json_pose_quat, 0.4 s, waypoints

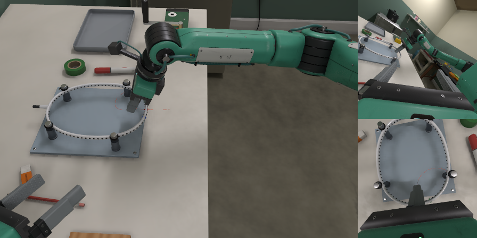R 738 -65 830, 31 25 -92, 63 -78 0, 0. L 585 242 965, 11 -99 -7, -89 -13 44, 110. Camera 219 363 1467, 45 -53 -72, -76 -65 0
{"right": {"position": [0.738, -0.065, 0.830], "rotation": [0.066, -0.923, -0.325, -0.193], "gripper": 0.000}, "left": {"position": [0.585, 0.242, 0.965], "rotation": [0.558, 0.640, -0.354, 0.392], "gripper": 0.110}}

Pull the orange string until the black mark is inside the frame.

{"right": {"position": [0.738, -0.065, 0.831], "rotation": [0.066, -0.924, -0.325, -0.192], "gripper": 0.019}, "left": {"position": [0.585, 0.241, 0.965]}}
